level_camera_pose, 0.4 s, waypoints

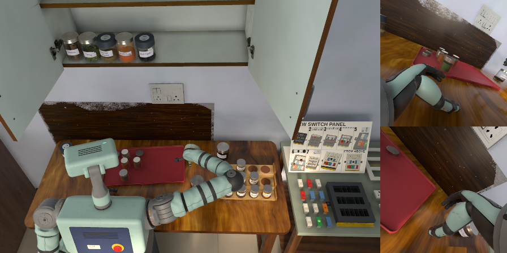R -54 1405 1080, 0 100 0, -3 0 100, 58, tips 13 4 105, 18 74 106, 4 74 105. L -459 1518 924, 92 34 21, 22 0 -97, 66, tips 13 0 104, 18 -78 106, 3 -78 105. Base. Camera 2267, -3 73 69, 100 4 0
R486851520500600500497500600058t500500500i500500500m500500500 L385880481592534521522500403066t500500500i500500500m500500500 B500500500

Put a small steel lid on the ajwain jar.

R451851533499600500474500597058i500501500 L385880481592534521522500403067i500499500
